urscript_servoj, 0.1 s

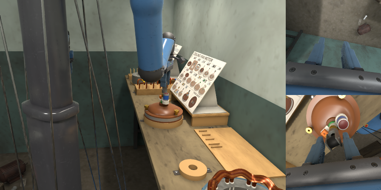R joints -15 13 101 0 -113 -82, 508 -106 202, 0 0 -100, -99 -11 0, 43. L joints 44 -7 126 1 -103 -1, 349 456 219, 19 18 -97, -67 74 1, 40. Torso joints 845. Base. Camera -520 -591 515, 81 49 -32, 52 -85 2
servoj([-0.2610, 0.2306, 1.7575, -0.0032, -1.9764, -1.4233]) # right
rq_move(139) # right
servoj([0.7687, -0.1198, 2.1949, 0.0127, -1.8046, -0.0232]) # left
rq_move(147) # left
set_torso([0.845])
set_base([0.000, 0.000, 0.0000])

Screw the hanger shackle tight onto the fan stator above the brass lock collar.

servoj([-0.2625, 0.2307, 1.7555, -0.0040, -1.9756, -1.7886]) # right
rq_move(248) # right
set_base([0.000, 0.000, 0.0002])
